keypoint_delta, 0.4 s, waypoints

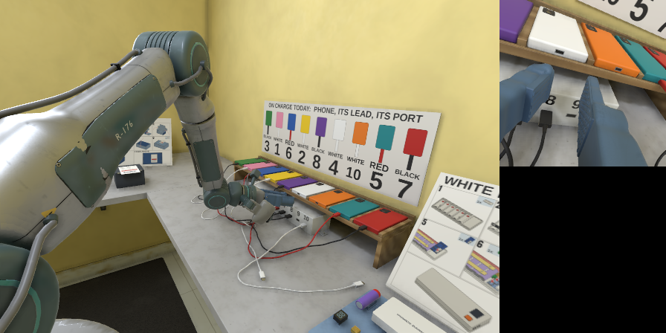R 142 329 736, 93 22 31, 34 -10 -94, 30. Base. Camera 426, 1 28 96, 100 -4 0

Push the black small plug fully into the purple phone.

R472476545477462542493467549 B500500500
